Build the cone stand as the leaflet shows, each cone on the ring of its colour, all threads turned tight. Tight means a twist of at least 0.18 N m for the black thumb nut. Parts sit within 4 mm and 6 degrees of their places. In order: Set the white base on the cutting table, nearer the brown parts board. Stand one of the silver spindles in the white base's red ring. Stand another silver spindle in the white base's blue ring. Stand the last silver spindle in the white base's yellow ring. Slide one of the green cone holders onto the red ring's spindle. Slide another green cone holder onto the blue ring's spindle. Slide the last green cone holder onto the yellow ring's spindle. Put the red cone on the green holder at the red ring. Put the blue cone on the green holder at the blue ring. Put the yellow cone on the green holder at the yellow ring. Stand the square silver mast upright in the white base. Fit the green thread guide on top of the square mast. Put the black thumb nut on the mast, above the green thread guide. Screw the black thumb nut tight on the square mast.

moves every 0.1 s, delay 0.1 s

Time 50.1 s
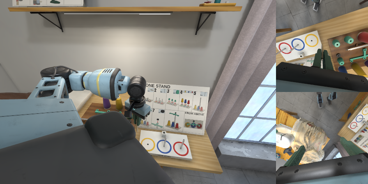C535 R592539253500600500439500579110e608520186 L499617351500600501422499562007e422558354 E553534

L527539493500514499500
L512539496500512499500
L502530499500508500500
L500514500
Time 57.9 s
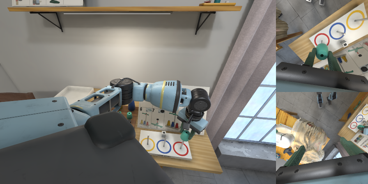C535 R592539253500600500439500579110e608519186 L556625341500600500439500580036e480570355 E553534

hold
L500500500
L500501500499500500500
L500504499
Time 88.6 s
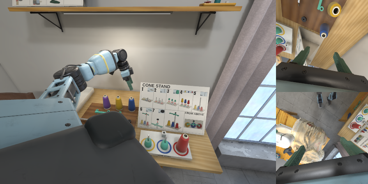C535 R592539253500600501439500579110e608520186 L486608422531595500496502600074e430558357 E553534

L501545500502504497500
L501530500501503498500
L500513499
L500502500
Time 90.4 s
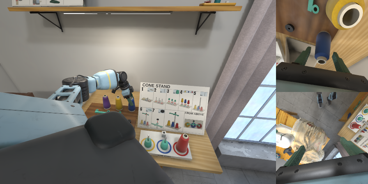C535 R592539253500600501439500579110e608519186 L487638422534594500501500600060e432569356 E553534

hold
hold
L500491500500501500500
L500474500500501500492
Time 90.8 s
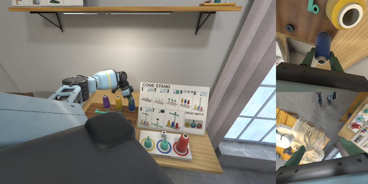C535 R592539253500600501439500579110e608519186 L487638422534594500501500600044e432569356 E553534

L500457500500501500500
L500447500500502500500
L500444500500503500500
L500443500500503500500
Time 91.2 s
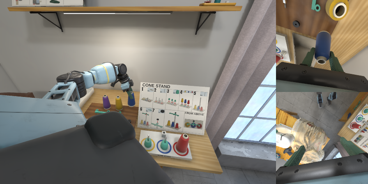C535 R592539253500600501439500579110e608519186 L487622422534594499503500600043e429563356 E553534

L500443500500502500500
L500443500500502500500e505482504
L500444500500502500500
L501444500500502500500
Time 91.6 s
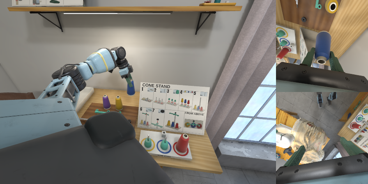C535 R592539253500600500439500579110e608519186 L487598422534594498507500600043e429556357 E553534

L502446497500502500500
L505446493500503500500
L511456483500503500500
L521475468500502500500
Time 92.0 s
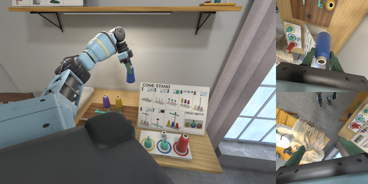C535 R592539253500600500439500579110e608520186 L487574420534594497510500599043e435550359 E553534

L526496458500502501500
L527511455500503500500
L527519454
L528521454499502499500
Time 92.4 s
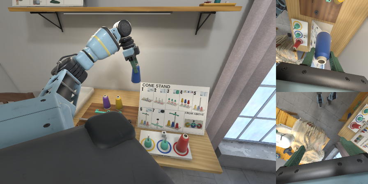C535 R592539253500600500439500579110e608520186 L497570404533594497514499599043e430551357 E553534

L528521454498503500500e492502497
L528522454499503500500
L528521454
L528521454499502499500
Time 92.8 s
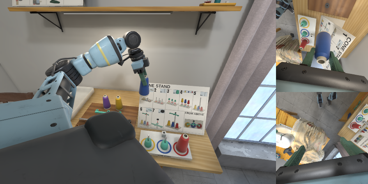C535 R592539253500600500439500579110e608520186 L509579385533594495517499599043e426552356 E553534

L528521454499503499500
L528521454499503500500
L528521454500503500500
L527521455500503500500
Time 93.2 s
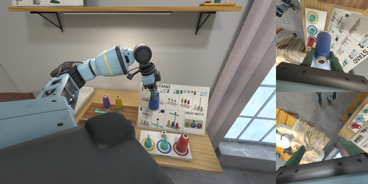C535 R592539253500600500439500579110e608519186 L521588366533594494520499598043e430556357 E553534

L525525458
L522532463499502500500e520512503
L517536472499502500500e515512502
L510536484500502500500
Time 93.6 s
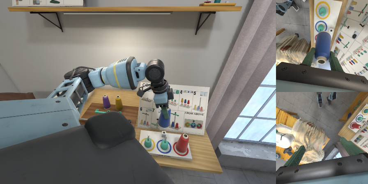C535 R592539253500600500439500579110e608520186 L532599348532594493524500597043e439561359 E553534

L503528493
L500511499500501499500
hold
L500500500
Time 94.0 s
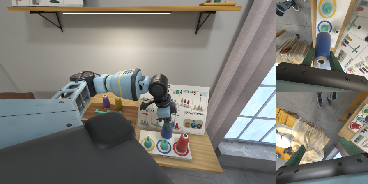C535 R592539253500600501439500579110e608519186 L535610343533594492526500597043e441565359 E553534

hold
L501502501
L501505501499500501500
L501514501
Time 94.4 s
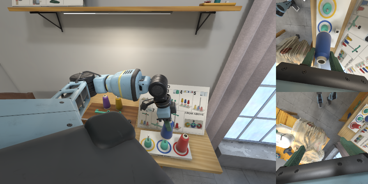C535 R592539253500600501439500579110e608519186 L535610344533594492526500597043e441565359 E553534

L501527500
L501536500
L500538500
L500534500
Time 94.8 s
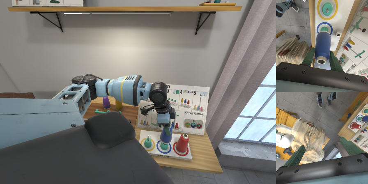C535 R592539253500600501439500579110e608519186 L535621344532594491526501597043e442569358 E553534

L500527500
L500520499
L500513500
L500508500
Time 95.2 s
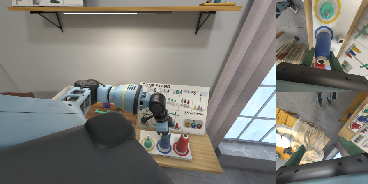C535 R592539253500600501439500579110e608519186 L535633344532594491526501597043e442573357 E553534

hold
hold
hold
L500501500499500500531
hold
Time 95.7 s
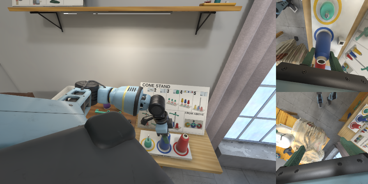C535 R592539253500600501439500579110e608519186 L535635344532594491526500597043e442574357 E553534

hold
hold
hold
hold
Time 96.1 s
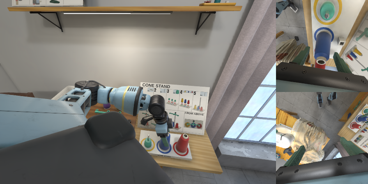C535 R592539253500600501439500579110e608519186 L535635344532594490526501597074e442574357 E553534

L497491501
L492475502
L484465508500496501500
L476464517498490504500e479476500
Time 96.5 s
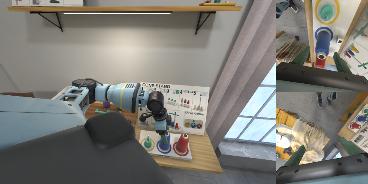C535 R592539253500600501439500579110e608519186 L533628345532594491525501597074e440572357 E553534

L470473527496486506500
L466486536496483506500
L463498541496482506500
L463499544497482506500
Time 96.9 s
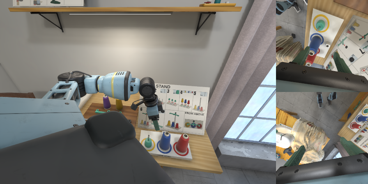C535 R592539253500600501439499579110e608520186 L520619357527596492503507600074e430563357 E553534

L463499543497482506500
L463499543497482506500
L463499543498482506500
L463499543498482506500
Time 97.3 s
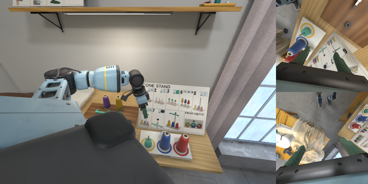C535 R592539253500600501439499579110e608520186 L504619376520598494476511596074e421559354 E553534

L463499542499482506500
L463499543499482506500
L464499542499482506500
L464499542500482506500
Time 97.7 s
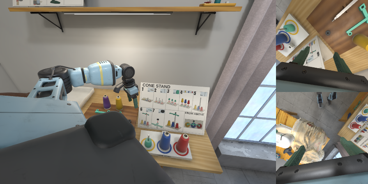C535 R592539253500600501439500579110e608520186 L488618394513599496450510586074e418557352 E553534

L463498543500481505500
L464498543500481505500
L464500543501482505500
L464501543501482506500e517503507
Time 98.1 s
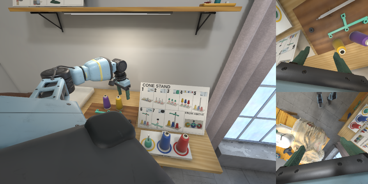C535 R592539253500600501439500579110e608520186 L472617412507600498427506568074e420558353 E553534

L469508536501483505500
L480519523502486504500
L490522512502490503500
L497512504
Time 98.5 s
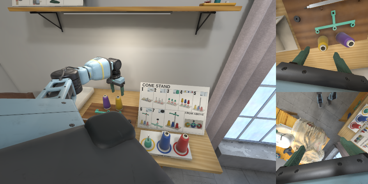C535 R592539253500600501439500579110e608520186 L460623425501600500413501550074e426560356 E553534

hold
hold
hold
L501515500
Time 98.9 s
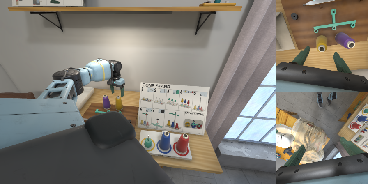C535 R592539253500600501439500579110e608519186 L460624425500600501412500548074e427561356 E553534

L501530500499500500500
L501536500
L501530501
L500518500
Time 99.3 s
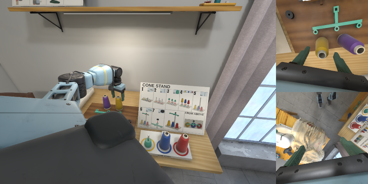C535 R592539253500600500439500579110e608520186 L460636425500600499412500548074e430564356 E553534

L500506500
hold
hold
L500500500500500500463
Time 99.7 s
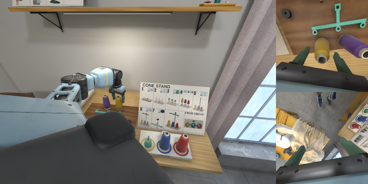C535 R592539253500600501439500579110e608519186 L460639426500600500412500548074e432566357 E553534

hold
hold
hold
hold
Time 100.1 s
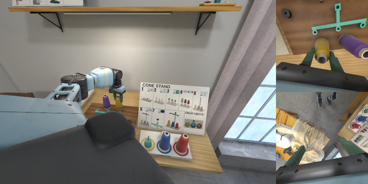C535 R592539253500600501439500579110e608520186 L460639426500600500412500548044e432566356 E553534

hold
L501497499500500500493
L503485495500502500500
L507473489500503500500
L515471476500505500500
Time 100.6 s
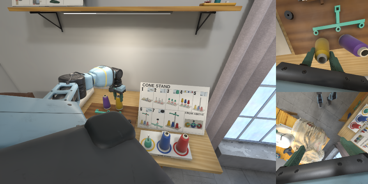C535 R592539253500600500439500579110e608520186 L461635424500600500413500550043e430565356 E553534

L523478464500506500500
L527483458499506500500
L528484456499506500500
L528484456499506500500
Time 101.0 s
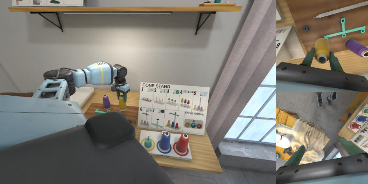C535 R592539253500600500439500579110e608520186 L471625409500600500418500557043e421559353 E553534

L528484457499506500500
L529485456499506500500
L529485456499506499500
L528484457499506499500
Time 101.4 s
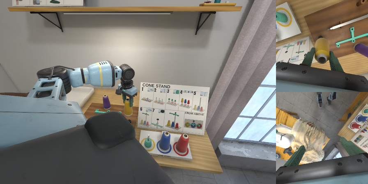C535 R592539253500600500439500579110e608520186 L483619390499600500423500564043e417557352 E553534

L528484457499506500500
L528485457500506500500e510500505
L529485457500506500500
L528484458499506500500
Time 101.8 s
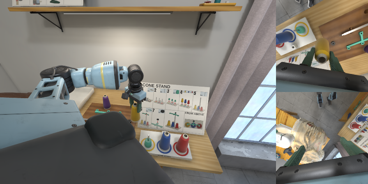C535 R592539253500600500439500579110e608520186 L495612372500600500429500570043e420557353 E553534

L528485457499506500500
L528486457499506500500
L526490459499506500500
L520504469500505499500
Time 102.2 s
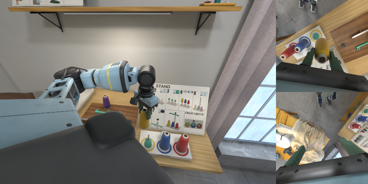C535 R592539253500600500439500579110e608520186 L507606354500600499436500576043e429559357 E553534

L512517482500504499500
L505515492
hold
hold
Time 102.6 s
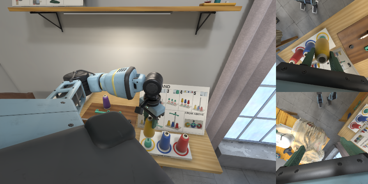C535 R592539253500600500439500579110e608520186 L512611347500600499439501579043e436563358 E553534

hold
L499504502500500501500
L499509504
L500522503
L500533501
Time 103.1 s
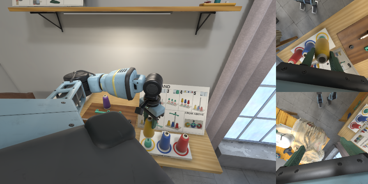C535 R592539253500600501439500579110e608520186 L511612347499600499439500579043e436564358 E553534

L500538499e500508499
L500536499500500500500
L500530500
L500523500
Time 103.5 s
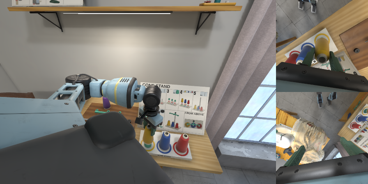C535 R592539253500600500439500579110e608520186 L511627347499600499439500579043e436567357 E553534

L500517500
L500511500
L500505500
hold
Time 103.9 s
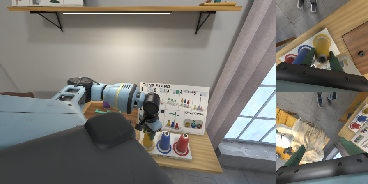C535 R592539253500600501439500579110e608519186 L511635347499600499439500579043e436570357 E553534

hold
L500501500500500500526
hold
hold
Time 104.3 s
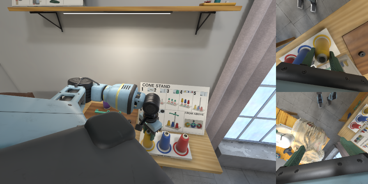C535 R592539253500600501439500579110e608519186 L511635347499600499439500579050e436570357 E553534

hold
hold
hold
L500491500
L500474500
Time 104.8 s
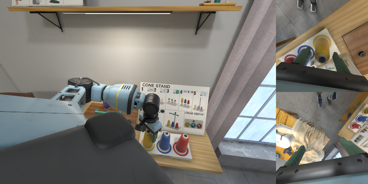C535 R592539253500600501439500579110e608519186 L511636347499600499439500579069e436570357 E553534

L497459502500502502500
L492452505500506506500
L479460510500509510500
L464477517501511512500
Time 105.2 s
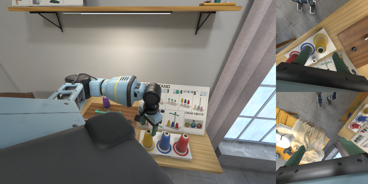C535 R592539253500600501439500579110e608519186 L510620348496600499442498582069e436565358 E553534

L452496522500511512500
L449509523499510512500
L449515523499510512500
L450516523499511512500
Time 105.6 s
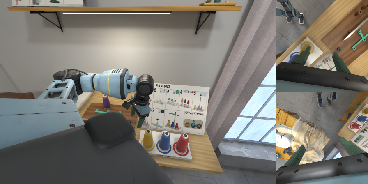C535 R592539253500600501439500579110e608519186 L491616357479598501457489590069e427560356 E553534

L451515523499511512500
L450515523498510512500
L449516523498510513500
L450515523498510512500
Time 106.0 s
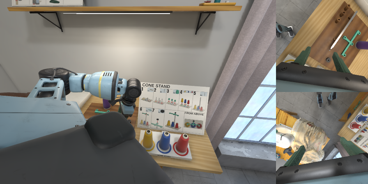C535 R592539253500600501439499579110e608519186 L470623367462592503474486596069e416557352 E553534

L450515523497510512500
L451515522496510512500
L451515522496509512500
L451514523496509512500
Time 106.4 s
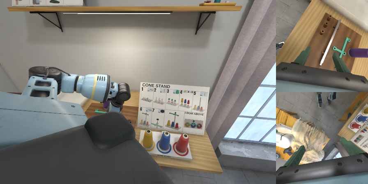C535 R592539253500600501439499579110e608519186 L448630376447584506491487599069e411554348 E553534

L451516523495509513500
L452518522495509513500
L461522517495508511500
L477526511496506509500
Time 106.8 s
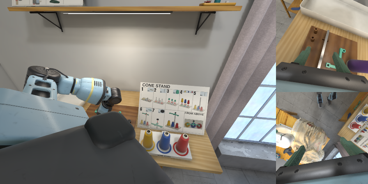C535 R592539253500600501439500579110e608519186 L427636386433573508506495600069e409555347 E553534

L490523505497504507500
L497511501
L500502500
hold
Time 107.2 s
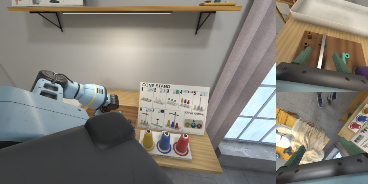C535 R592539253500600500439500579110e608519186 L420645389426567509512500599069e412560349 E553534

hold
hold
L500511501500500500464
L499521502500501500500
